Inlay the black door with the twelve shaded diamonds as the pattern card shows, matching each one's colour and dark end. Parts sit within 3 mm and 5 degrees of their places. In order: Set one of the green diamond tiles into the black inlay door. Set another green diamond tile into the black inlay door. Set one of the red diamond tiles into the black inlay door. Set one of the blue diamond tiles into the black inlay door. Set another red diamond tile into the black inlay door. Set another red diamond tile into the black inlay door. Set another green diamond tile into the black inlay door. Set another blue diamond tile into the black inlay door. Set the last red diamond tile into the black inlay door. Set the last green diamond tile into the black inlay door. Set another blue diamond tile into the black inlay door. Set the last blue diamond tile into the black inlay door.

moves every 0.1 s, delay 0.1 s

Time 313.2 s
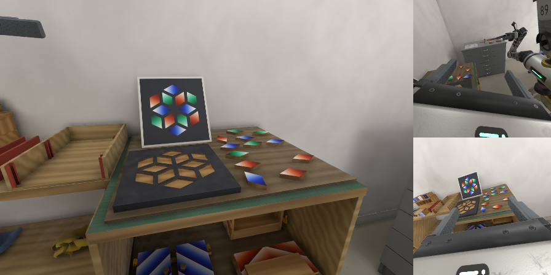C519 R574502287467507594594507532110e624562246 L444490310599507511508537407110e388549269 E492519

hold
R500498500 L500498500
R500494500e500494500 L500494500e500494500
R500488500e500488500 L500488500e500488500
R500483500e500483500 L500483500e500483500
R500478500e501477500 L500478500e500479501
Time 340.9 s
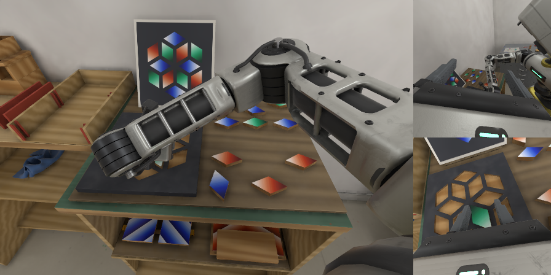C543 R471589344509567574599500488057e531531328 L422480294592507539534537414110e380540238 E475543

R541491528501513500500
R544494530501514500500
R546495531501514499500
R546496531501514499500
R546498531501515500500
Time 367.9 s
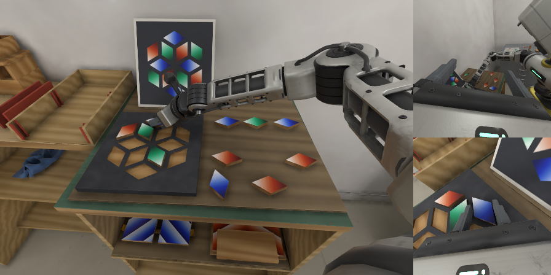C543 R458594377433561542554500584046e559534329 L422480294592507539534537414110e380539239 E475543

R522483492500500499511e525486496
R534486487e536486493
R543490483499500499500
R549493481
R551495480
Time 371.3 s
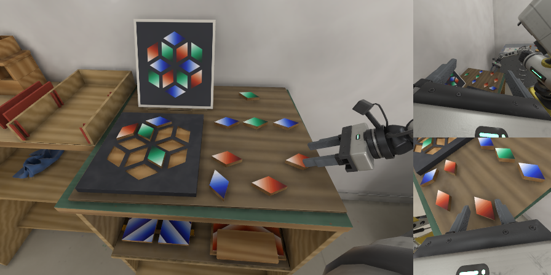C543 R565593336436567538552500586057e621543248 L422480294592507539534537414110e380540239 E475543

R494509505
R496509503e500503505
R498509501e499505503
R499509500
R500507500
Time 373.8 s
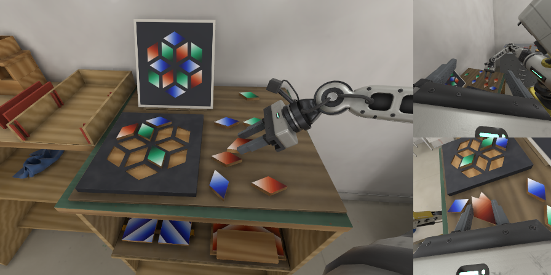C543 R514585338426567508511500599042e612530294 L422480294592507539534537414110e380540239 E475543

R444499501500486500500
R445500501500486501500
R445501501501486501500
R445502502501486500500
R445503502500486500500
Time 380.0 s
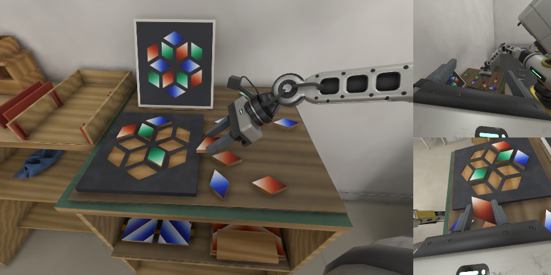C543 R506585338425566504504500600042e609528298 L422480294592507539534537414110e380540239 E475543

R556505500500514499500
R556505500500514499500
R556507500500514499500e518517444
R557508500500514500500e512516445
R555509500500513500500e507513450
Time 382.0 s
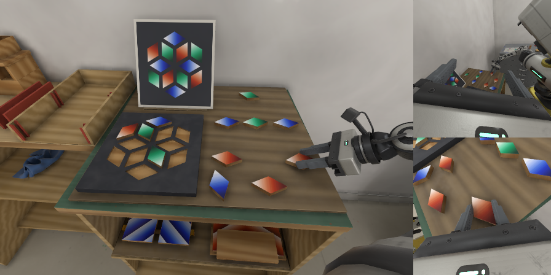C543 R562599337436567538551500586042e622542252 L422480294592507539534537414110e380540238 E475543

hold
hold
R500500500500500500510
R500500500500500500504
R500496500
R500490500e500500497
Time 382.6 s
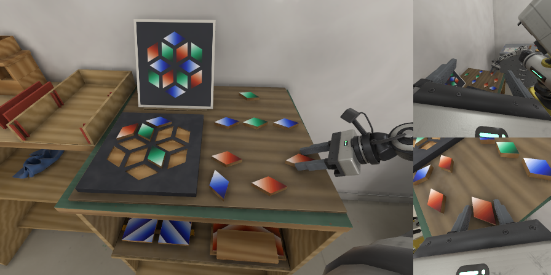C543 R562600337436567538551500586046e622542251 L422480294592507539534537414110e380540238 E475543

R500485500e500500495
R500481500e500499495
R503481499500500500511e500498494
R506483496e499500491
R506491496
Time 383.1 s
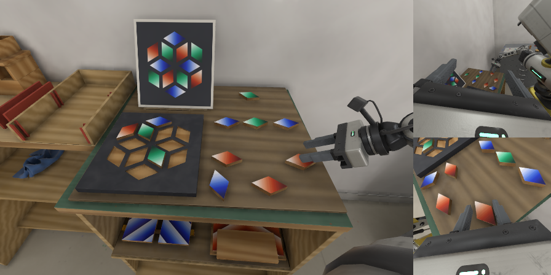C543 R563591337436567538551500586057e622541248 L422480294592507539534537414110e380540239 E475543

R504505497
R502512499
R501510500
R500505500
R500502500
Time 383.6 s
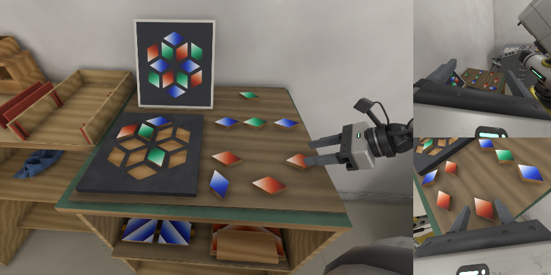C543 R565593336436567538551500586057e622542247 L422480294592507539534537414110e380540238 E475543

hold
hold
R497504502
R494508504
R494509504
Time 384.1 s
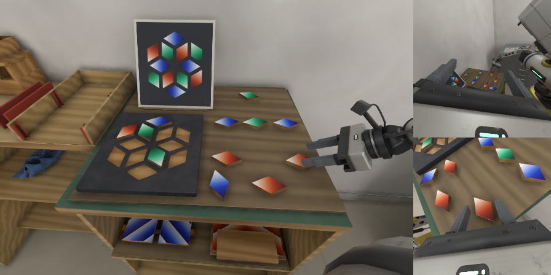C543 R564595337436567538551500586057e622542249 L422480294592507539534537414110e380540238 E475543

R496509502
R498509501
R500509500
R500506500
R500504500
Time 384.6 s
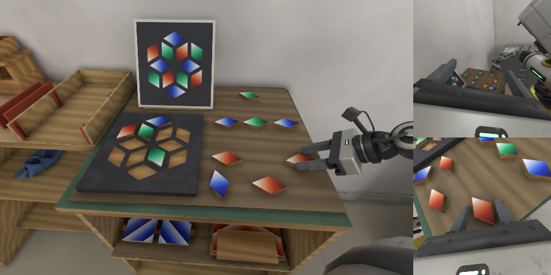C543 R563599337436567538551500586057e622542251 L422480294592507539534537414110e380540238 E475543

hold
hold
R500500500500500500475
hold
hold
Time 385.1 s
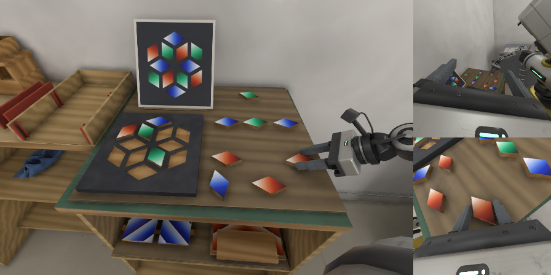C543 R563600337436567538551500586042e622543251 L422480294592507539534537414110e380540238 E475543

hold
R500498500
R500492500
R499485500
R492481500500498500500e500499501
R483481500500496500500
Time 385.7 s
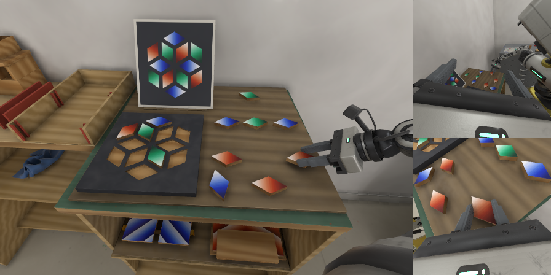C543 R562595337436567538551500586042e622542251 L422480294592507539534537414110e380540239 E475543

R470483501500492500500
R459485500500489500500
R450488501500488500500
R446491501500487500500e494491549
R444493500500486500500
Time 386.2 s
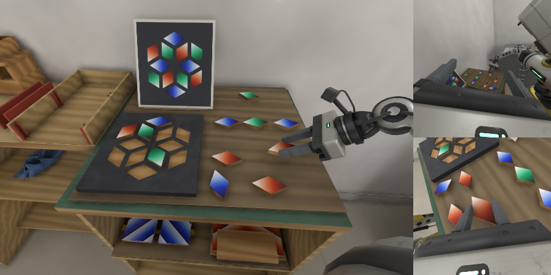C543 R542587338430567526535500594042e621537269 L422480294592507539534537414110e380540239 E475543

R444494500500485500500
R444496500500485501500
R444497501500486501500
R444498500500486500500
R445499500500486500500e460483551
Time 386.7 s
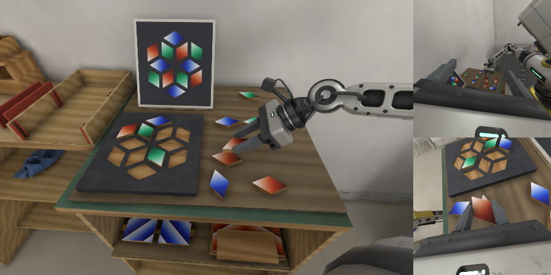C543 R511585338426567505508500600042e608528300 L422480294592507539534537414110e380539239 E475543

R445500501501486500500e455486547
R445501502501486500500e451491542
R445502501500486500500
R445502501500486501500
R446504501500486501500
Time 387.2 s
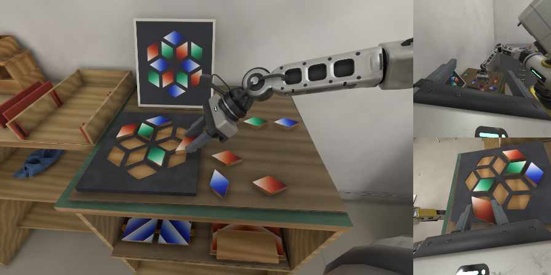C543 R481585338428567485480500598042e581525322 L422480294592507539534537414110e380539239 E475543

R447505501500487500500
R452506501500488500500
R458507500501489500500
R468508500501492501500
R477507501500495501500
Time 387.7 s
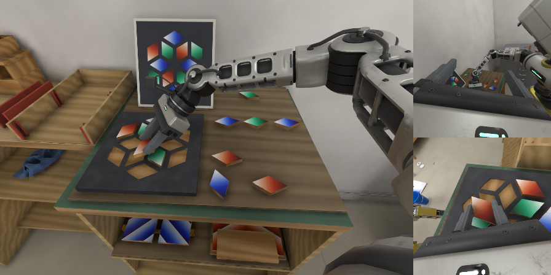C543 R455588338433567469458500591042e554532329 L422480294592507539534537414110e380539239 E475543

R488507501500497500500
R494506500
R498504500
R500502501500500500500
hold
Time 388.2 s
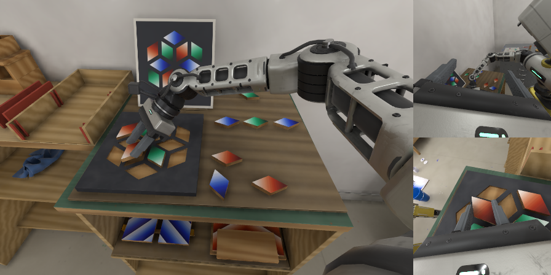C543 R449591338434567466455500589042e550535329 L422480294592507539534537414110e380539239 E475543

hold
R500503500
R500506500
R500507500
R500506500
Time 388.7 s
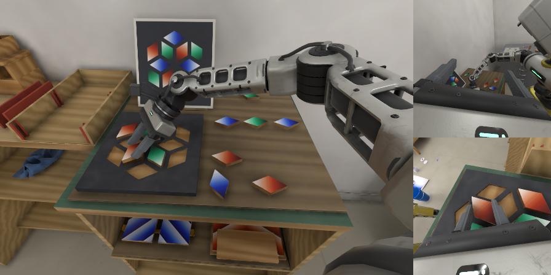C543 R450593338434567466454500589042e549536329 L422480294592507539534537414110e380539239 E475543

R500506500
R500505500
R500504499
R500504500
hold
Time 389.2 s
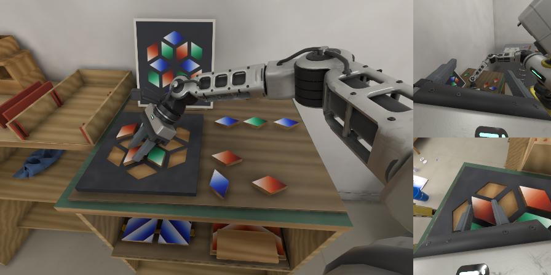C543 R449595339434567466454500589042e549537329 L422480294592507539534537414110e380539239 E475543

R500504500
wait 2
R500500500
R500496500e498493501
R500494500
R500494499
R500497500
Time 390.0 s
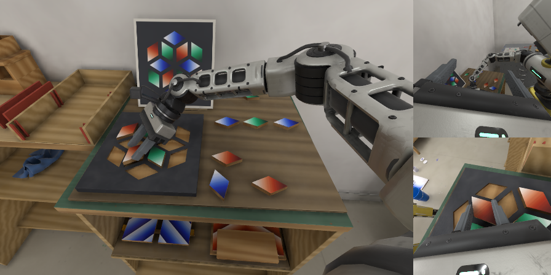C543 R450594338434567466454500589042e549535329 L422480294592507539534537414110e380539239 E475543

hold
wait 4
R500501500
R500503500
R500504500
R500504500
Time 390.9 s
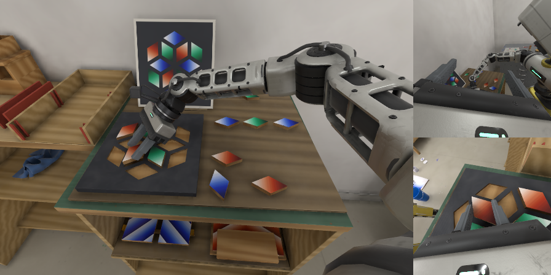C543 R449594338434567466454500589042e549536329 L422480294592507539534537414110e380539239 E475543

R500505500
R500505500
R500504500
hold
hold
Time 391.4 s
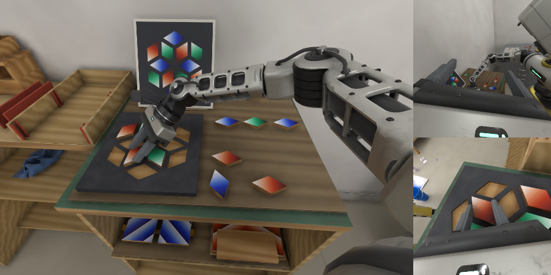C543 R449597338434567466454500589042e548537329 L422480294592507539534537414110e380539239 E475543

hold
R500500500500500500510
R500500500500500500504
R500497500
R500491500
R504485499
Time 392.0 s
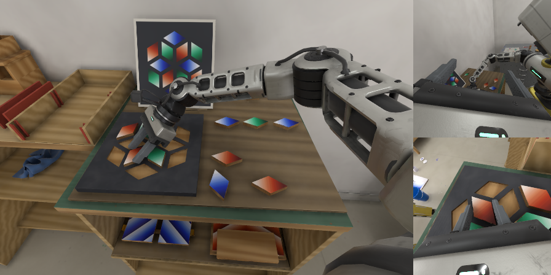C543 R449596338434567466454500589046e549536329 L422480294592507539534537414110e380539239 E475543

R509482498500500499500
R519483496501500498511
R531486493501501498500
R541490491501501498500
R546493489501501498500
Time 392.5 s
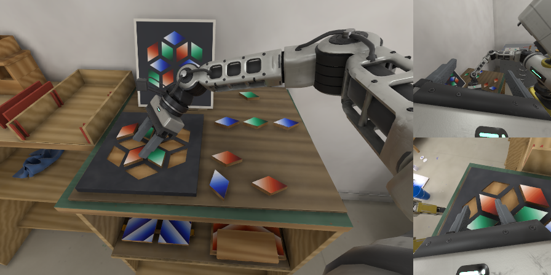C543 R460587336435569468455500590057e563528328 L422480294592507539534537414110e380539239 E475543

R548495488501501497500
R549497488501501496500e544488484
R549499489501501497500e543492481
R549500489501501497500e542497478
R550501488501501496500e540498475
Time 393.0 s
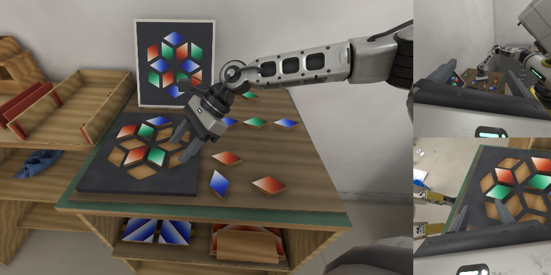C543 R486586330438573471458500591057e587525319 L422480294592507539534537414110e380540238 E475543

R550502488501501496500
R549503488501500497500
R549505489501500497500
R550506489501501496500
R550507489501501496500
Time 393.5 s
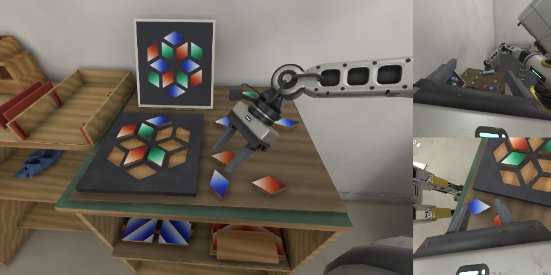C543 R513587323442577475460499592057e608528300 L422480294592507539534537414110e380539239 E475543

R546508489501501497500
R541509490501501497500
R534509492
R526509495500500498500
R517508497500500498500
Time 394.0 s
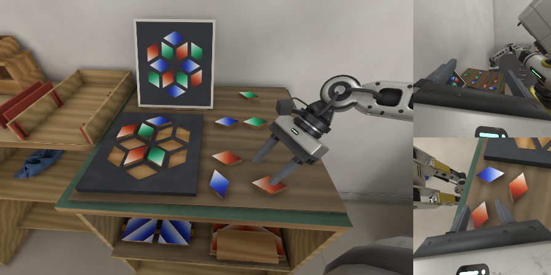C543 R535591318444580477462500592057e618533282 L422480294592507539534537414110e380539239 E475543

R509507498
R504505499
hold
hold
R500500500
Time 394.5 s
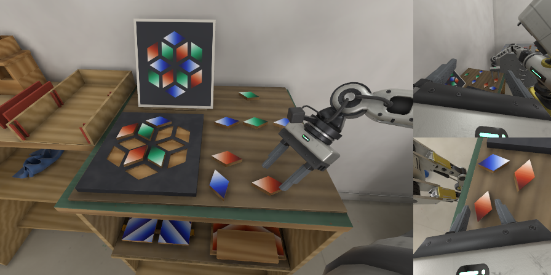C543 R538593317446581477462500592057e618533281 L422480294592507539534537414110e380539239 E475543

hold
R498502499
R495505498
R494508497500499500500
R495509498
R497509499
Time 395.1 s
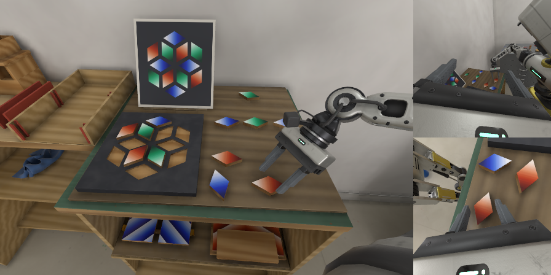C543 R536596316446581477461500592057e618533283 L422480294592507539534537414110e380539239 E475543

R499509499
R500508500
R500505500
R500503500
hold
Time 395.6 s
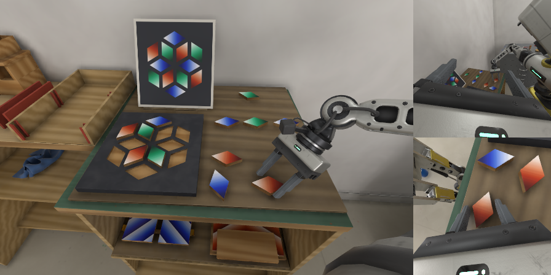C543 R536600316446581477461500592057e617532284 L422480294592507539534537414110e380539239 E475543

R500500500500500500475
hold
hold
hold
R500496501
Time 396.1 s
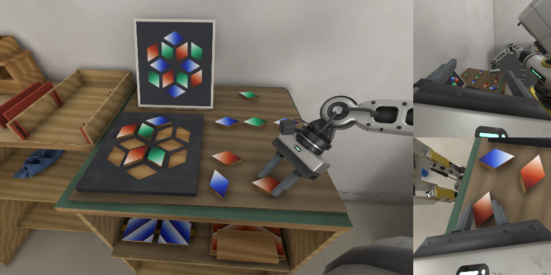C543 R536600316446581477461500592042e617532284 L422480294592507539534537414110e380539239 E475543

R500489500
R497482501500502500500
R493479503500506500500
R486480506500512500500
R479484508500519500500
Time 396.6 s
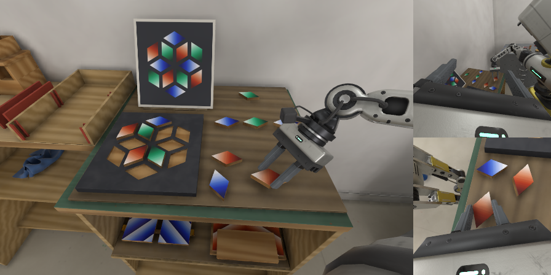C543 R533591318444581482470500595042e618532282 L422480294592507539534537414110e380539239 E475543

R474487510500524500500
R472490512500527500500
R471493514500528500500
R471495517500529500500
R471497520500529501500
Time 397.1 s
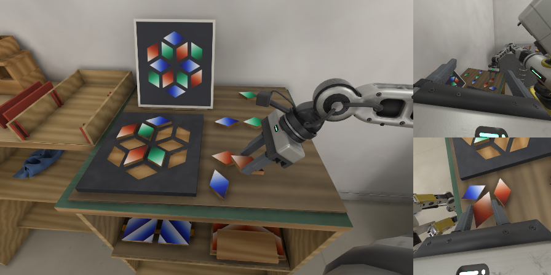C543 R518586325443582511519500598042e614530290 L422480294592507539534537414110e380539239 E475543

R470499523500529501500e475488539 Le500501500
R470500522500529500500
R470499518500529500500
R472500510500529500500
R474499505501529501500
